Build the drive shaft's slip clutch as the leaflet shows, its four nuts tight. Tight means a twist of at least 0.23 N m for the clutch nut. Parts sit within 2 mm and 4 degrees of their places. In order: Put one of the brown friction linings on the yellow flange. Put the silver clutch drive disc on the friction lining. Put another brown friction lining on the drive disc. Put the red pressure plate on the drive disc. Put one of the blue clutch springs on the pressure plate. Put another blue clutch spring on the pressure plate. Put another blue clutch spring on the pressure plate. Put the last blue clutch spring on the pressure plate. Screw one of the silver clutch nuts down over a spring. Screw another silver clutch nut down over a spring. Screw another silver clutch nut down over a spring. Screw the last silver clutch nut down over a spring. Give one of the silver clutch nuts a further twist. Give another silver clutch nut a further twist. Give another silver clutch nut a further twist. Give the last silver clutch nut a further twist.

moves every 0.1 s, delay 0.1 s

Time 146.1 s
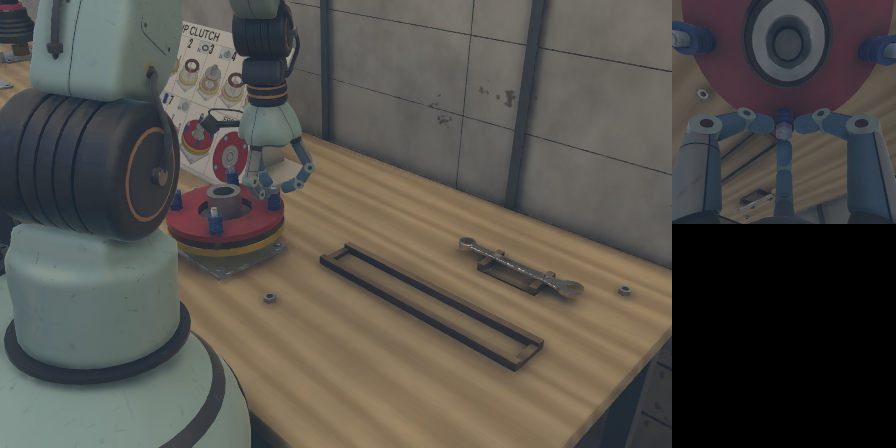C529 R478608476500600500538500592025t500479632i517510632m482510632e467476426

R500500500499441500500
R500500500500441501500
R500500500500441501500
R500500500500442500500
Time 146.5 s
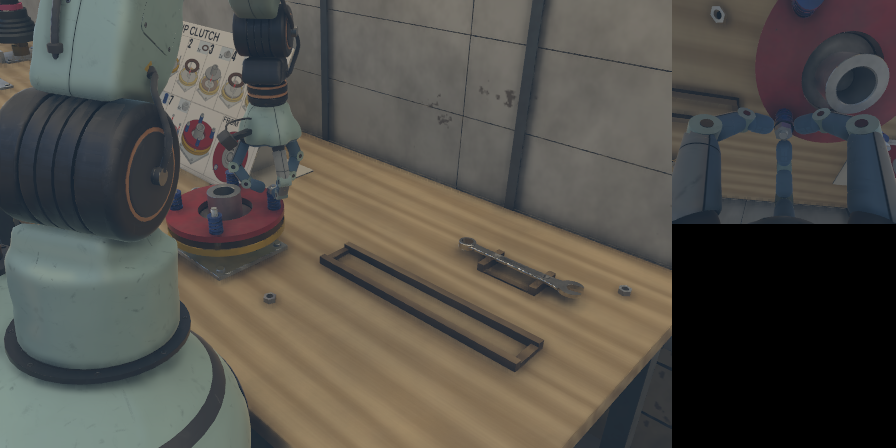C529 R478608476500600499452501588025t500479632i517510632m482510632e467476426

R500500500500441500500
R500500500500441500500
R500500500500441500500
R500500500500441500500
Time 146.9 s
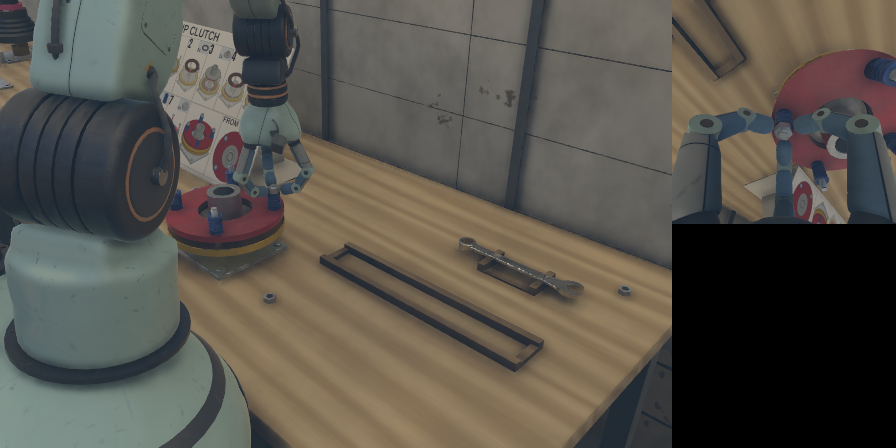C529 R478608476500600499402500519025t500479632i517510632m482510632e467476426

R500500500500441500500
R500500500500445500500t500505500i496497500m504497500
R500500500500466500500
R500500500500489500500i496497500m504497500
